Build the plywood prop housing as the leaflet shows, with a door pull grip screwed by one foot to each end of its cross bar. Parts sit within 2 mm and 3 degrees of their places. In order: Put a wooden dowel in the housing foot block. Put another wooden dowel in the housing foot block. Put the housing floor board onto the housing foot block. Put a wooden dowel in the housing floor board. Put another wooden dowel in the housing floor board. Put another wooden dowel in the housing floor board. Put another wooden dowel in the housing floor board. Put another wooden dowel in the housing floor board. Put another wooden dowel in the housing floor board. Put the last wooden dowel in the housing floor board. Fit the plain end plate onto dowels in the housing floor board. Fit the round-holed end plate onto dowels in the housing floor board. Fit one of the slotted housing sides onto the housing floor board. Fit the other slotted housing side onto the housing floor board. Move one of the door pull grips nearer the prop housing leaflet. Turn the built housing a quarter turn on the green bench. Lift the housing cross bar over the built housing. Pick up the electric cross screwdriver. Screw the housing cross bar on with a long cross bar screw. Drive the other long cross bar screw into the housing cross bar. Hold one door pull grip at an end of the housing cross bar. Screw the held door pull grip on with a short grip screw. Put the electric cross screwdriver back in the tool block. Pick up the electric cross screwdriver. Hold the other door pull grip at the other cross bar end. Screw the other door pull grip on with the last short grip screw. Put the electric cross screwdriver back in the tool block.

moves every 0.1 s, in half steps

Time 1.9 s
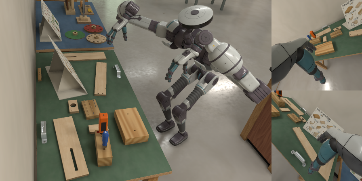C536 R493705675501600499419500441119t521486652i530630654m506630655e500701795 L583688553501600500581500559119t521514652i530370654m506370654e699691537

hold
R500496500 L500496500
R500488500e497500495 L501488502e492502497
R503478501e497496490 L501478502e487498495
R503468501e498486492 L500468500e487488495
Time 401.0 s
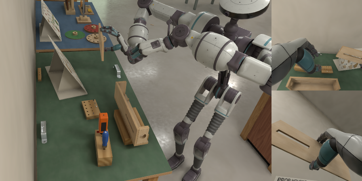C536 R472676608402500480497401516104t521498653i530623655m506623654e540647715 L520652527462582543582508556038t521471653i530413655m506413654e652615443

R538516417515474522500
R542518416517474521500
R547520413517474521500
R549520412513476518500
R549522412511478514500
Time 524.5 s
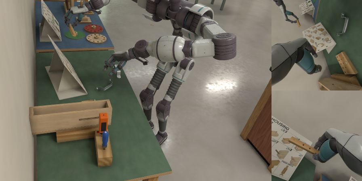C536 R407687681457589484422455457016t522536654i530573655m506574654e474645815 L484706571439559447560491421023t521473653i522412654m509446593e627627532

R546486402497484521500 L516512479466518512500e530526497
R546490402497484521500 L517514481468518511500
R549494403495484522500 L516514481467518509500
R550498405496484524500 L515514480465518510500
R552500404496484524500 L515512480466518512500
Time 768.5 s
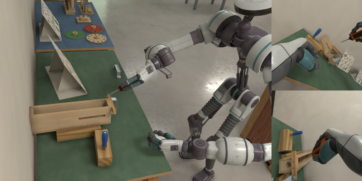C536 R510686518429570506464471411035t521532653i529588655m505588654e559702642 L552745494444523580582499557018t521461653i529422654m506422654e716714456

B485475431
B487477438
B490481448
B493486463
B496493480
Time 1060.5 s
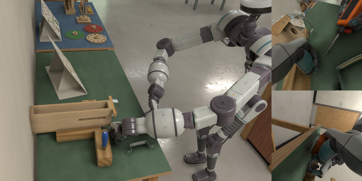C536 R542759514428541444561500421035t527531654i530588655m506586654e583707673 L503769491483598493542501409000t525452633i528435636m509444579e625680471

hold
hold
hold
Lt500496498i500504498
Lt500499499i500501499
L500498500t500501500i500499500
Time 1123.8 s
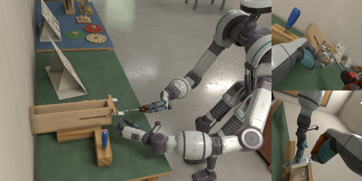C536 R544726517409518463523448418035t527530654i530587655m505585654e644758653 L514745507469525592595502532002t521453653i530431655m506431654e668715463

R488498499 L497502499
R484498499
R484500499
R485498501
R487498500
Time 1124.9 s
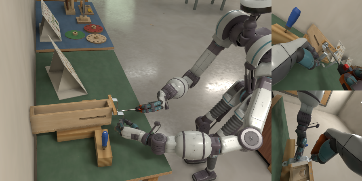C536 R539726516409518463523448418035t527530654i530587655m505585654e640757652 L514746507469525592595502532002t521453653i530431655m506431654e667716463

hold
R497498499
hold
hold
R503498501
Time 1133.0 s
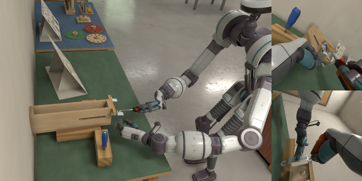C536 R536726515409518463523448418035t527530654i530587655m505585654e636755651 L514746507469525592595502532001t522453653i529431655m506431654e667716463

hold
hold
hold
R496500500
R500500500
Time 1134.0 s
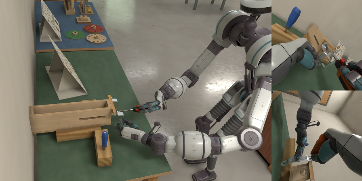C536 R536726515409519464522448417035t527530654i530587655m505585654e637755651 L514746507469525592595502532001t522453653i529431655m506431654e667716463

hold
hold
L500498500
hold
hold
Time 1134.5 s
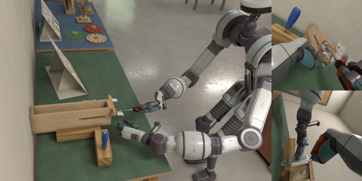C536 R536726515409519464522448417035t527530654i530587655m505585654e637755651 L514746507469525592595502532001t522453653i529431655m506431654e667716463

hold
hold
R501496497 L501498497
R502494495
hold
hold
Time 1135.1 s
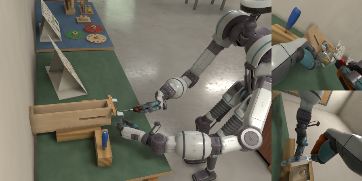C536 R536725515409519464522448417035t527530654i530587655m505585654e638755650 L514746507469525592595502532001t522453653i529431655m506431654e667716463

hold
hold
R499500498
R498500496t499527492m500494498
R496500497
R492500497
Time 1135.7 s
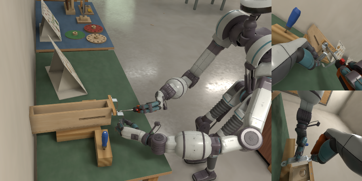C536 R536725514409519464522448417035t527530654i530587655m505585654e638756650 L514746507469525592595502532001t522453653i529431655m506431654e667716463

R488500499
R488500499 L499500498
R486500498
R488500497
hold
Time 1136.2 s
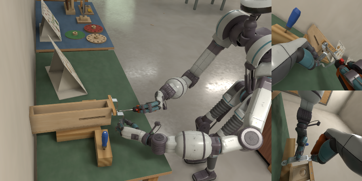C536 R536725515409519464521448417035t527530654i530587655m505585654e637755649 L514745507469525592595502532001t522453653i529431655m506431654e667716463

R489500496
hold
hold
hold
Lt502478492
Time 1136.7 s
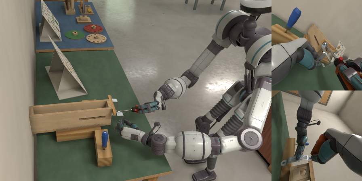C536 R534726514409519464522448417035t526530654i530587655m505585654e636755649 L513746506469525592595502532001t522453653i529431655m506431654e667716463

hold
hold
hold
hold
R500498500
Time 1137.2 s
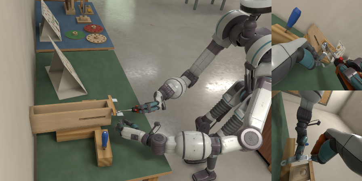C536 R534726514409519464522448417035t526530654i530587655m505585654e636755650 L514746507469525592595502532001t522453653i529431655m506431654e667716463

hold
hold
R501496497 L501500502
hold
hold
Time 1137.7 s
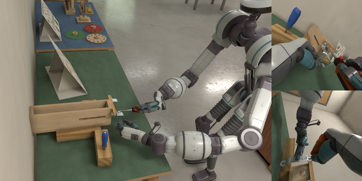C536 R534725514409519464522448417035t526530654i530587655m505585654e636755649 L514746507469525592595502532001t522453653i529431655m506432654e667716463

hold
hold
hold
R503498501
R505498502
R506496504
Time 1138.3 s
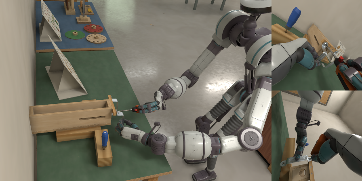C536 R535725514409519464522448417035t526530654i530587655m505585654e636755649 L514746507469525592595502532001t522453653i529431655m506431654e667716463

R506496504
R507494505
R511492508
R518490514
R527492518
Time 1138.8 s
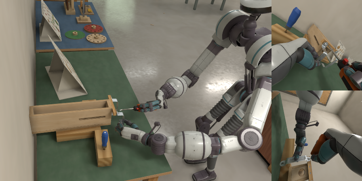C536 R537724516409519464522448417035t526530654i530587655m505585654e637756651 L514746507469525592595502532001t522453653i529431655m506431654e667716463

R532492520
R534490519
R527492516
R521494512
R512496507
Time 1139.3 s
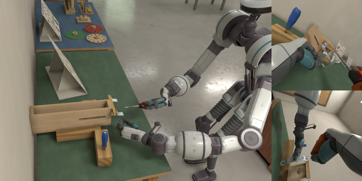C536 R544722520409519464522448417035t526530654i530587655m505585654e642757656 L514746507469525592595502532001t522453653i529431655m506431654e667716463

R506498504
hold
hold
R506494522
R509490547
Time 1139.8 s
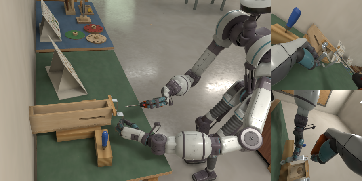C536 R546722523409519464522448417035t526530654i530587655m505585654e643758658 L514746507469525592595502532001t522453653i529431655m506431654e667716463

R505488575
R499488589499500503500
R490492594
R483494590499498503500
R478494588
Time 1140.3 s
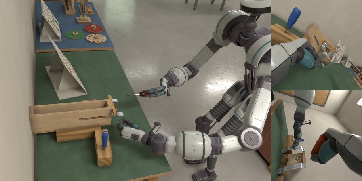C536 R544720546409517463524448418035t526530654i530587655m505585654e643755680 L514746507469525592595502532001t522453653i529431655m506431654e667716463

R475496587499500503500
R480496578496500502500 Lt501478492
R484496563
R488498544498500501500
R492498526501500502500
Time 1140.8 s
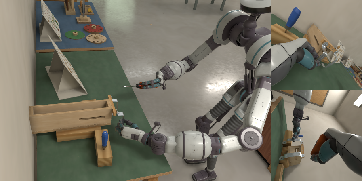C536 R540719562409515462525447419035t526530654i530587655m505585654e642749697 L514746507469525592595502532002t521453653i529431655m506431654e667716463

R495500513
R499498507
hold
R501498502
hold
hold
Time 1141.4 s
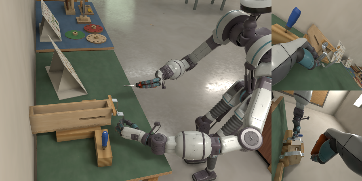C536 R539719564409515462525447419035t526530654i530587655m505585654e642748699 L514746507469525592595502532002t521453653i529431655m506431654e667716463

L509498500
L519498502501500497500
L523500502
L524500504501500497500
L524502504502502495500
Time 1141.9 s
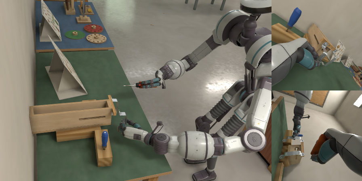C536 R539719563409515462525447419035t526530654i530587655m505585654e642748699 L518746507469525592595500532002t521453653i529431655m506431654e671715461

L523500502502502495500
L526498503501502493500
L529498501502500490500
L525494501505500487500
L523498502506502484500
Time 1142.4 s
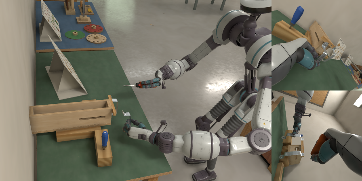C536 R539719563409515462525447419035t526530654i530587655m505585654e642748699 L525745508471525592595492532001t521453653i529431655m506431654e676710455

L519498502506502484500
L519498502504500485500e504456471
L519498502504500485500e502454472
L520496499505500482500e502458477
L520498499505502482500e501464479
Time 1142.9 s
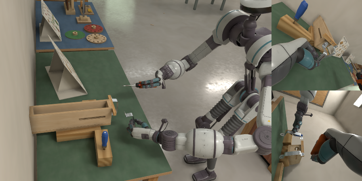C536 R539719563408515462525447419035t526530654i530587655m505585654e642748699 L530745509475525594592477531001t521453653i529431655m506431654e677700449

L518496500503502483500
L519500502503500483500
L516496501503498483500
L513500500504498480500
L509498500504498480500
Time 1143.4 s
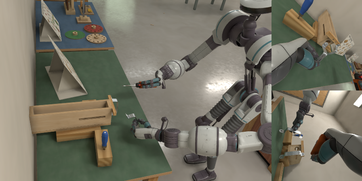C536 R539719563408515462525447419035t526530654i530587655m505585654e642748699 L534745509478525594587461530002t521453653i529431655m506431654e677691444

L507502501504498480500
L508502498502498481500
L507502501501498479500
L507500501501496479500
L507500501504496480500
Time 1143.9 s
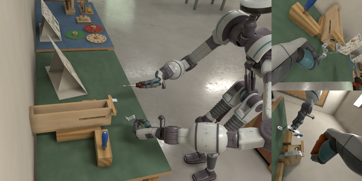C536 R539719563408515462525447419035t526530654i530587655m505585654e642748699 L536746509480525595578445531002t521454653i529432655m506431654e675683442

L507502501504498480500
L507502501502498481500
L507500501500498482500e487470495
L504500500500498487500
L502498499500500491500
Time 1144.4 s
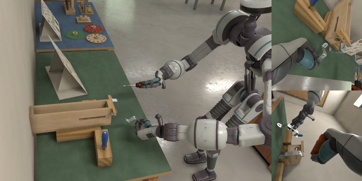C536 R539719563408515462525447419035t526530654i530587655m505585654e642748699 L538746509481526595568433532002t521454653i529432655m506431654e672677441

L502502499500500496500
L502500499501500497500
hold
hold
hold
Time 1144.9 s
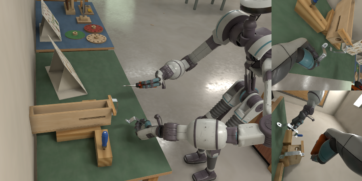C536 R539719563409515462525447419035t526530654i530587655m505585654e642748699 L538746509482526595566431531002t521454653i529432655m506431654e672676441

L500502500501500493500t503477491
L500504500505500487500
L500506500507500481500
L500508500508502480500
L500508500508502480500
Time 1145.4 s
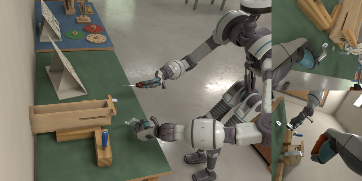C536 R539719563408515462525447419035t526530654i530587655m505585654e642748699 L538748509486523596556422527001t521453653i529432655m506431654e669676442

L502510499507502481500
L501508497506500480500
L500508500507502479500
L500508500507502479500e474496510
L500508500507502481500e476494509
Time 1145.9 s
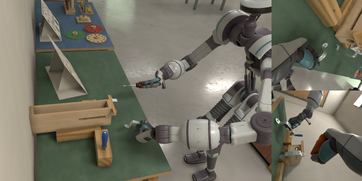C536 R539719563408515462525447419035t526530654i530587655m505585654e642748699 L539750509491519598541411521001t521453653i529431655m506431654e663677444

L500506500507502481500
L503510501506502480500
L500508500506500480500
L499506498506500480500
L500508500506500480500
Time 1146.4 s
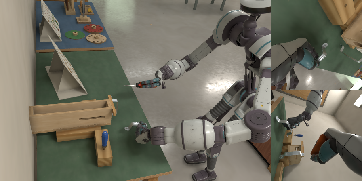C536 R539719563408515462525447419035t526530654i530587655m505585654e642748699 L539752509494514599524404515001t521453653i529432655m506431654e657677447

L498506501506500480500
L498506501506502480500
L498506501506502480500
L499506498506500480500
L498506501506500480500
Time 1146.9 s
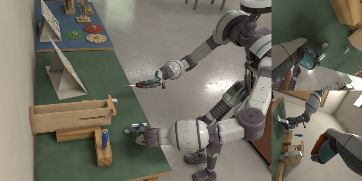C536 R539719563408515462525447419035t526530654i530587655m505585654e642748699 L539754509496510599505401510001t521453653i529432655m506431654e651678451

L497502499507500481500
L497500499507502483500
L497498499506502484500e474498515
L497496499506500484500
L498496501506500484500
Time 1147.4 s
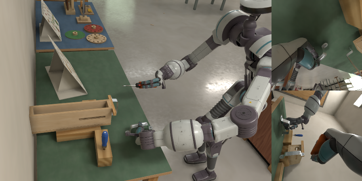C536 R539719563408515462525447419035t526530654i530587655m505585654e642748699 L538753508498505600490401505001t521453653i529432655m506431654e645678455

L497496499506500484500
L497498499505502487500
L497498499505502491500t504477491i500515494
L500500500502500495500
L501500502501500497500
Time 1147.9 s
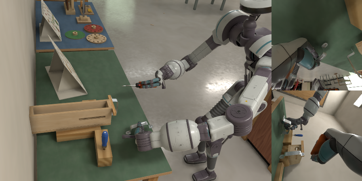C536 R539719563409515462525447419035t526530654i530587655m505585654e642748699 L537753508498502600481402501001t521453653i529431655m506431654e640680458

hold
hold
hold
L496500497498506501500
L492500497495512503500
L488500499494516505500
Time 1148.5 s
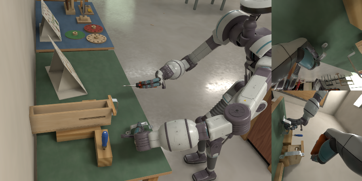C536 R539719563408515462525447419035t526530654i530587655m505585654e642748699 L537753508502503600482402503001t521453653i529431655m506431654e638680460

L490502498494518505500
L490500498493520503500
L489500496493520503500
L490500498493520503500
Rt501528492 L490502498493520503500
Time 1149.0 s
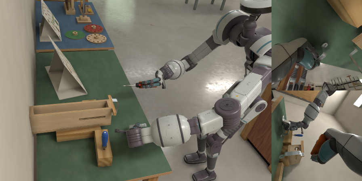C536 R539719563408515463525447419035t526530654i530587655m505585654e642748699 L535754507519509598487402512001t521453653i529431655m506431654e628679468

L490500498492518506500
L490500498492518506500
L490500498491518504500e465488537
L491500500493518503500e465488537
L493502503492514506500
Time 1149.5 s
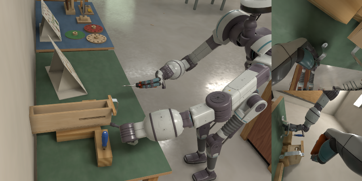C536 R539719563408514462525447419035t526530654i530587655m505585654e642748699 L533754506534517593494402520001t521453653i529431655m506431654e620677476

L497506504488510508500
L499498503488506508500
L501498502488504508500
L502504504488502508500
L499500503488502508500
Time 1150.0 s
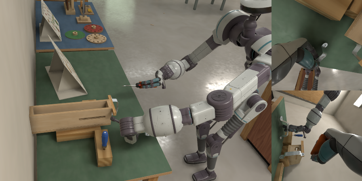C536 R539719563409515462525447419035t526530654i530587655m505585654e642748699 L533756507538528588501405530001t521453653i529431655m506431654e621673473

R500498500 L498500505488502508500
L498500505488504508500
L500502504488504508500
L502500504487502506500
L502500504489500505500
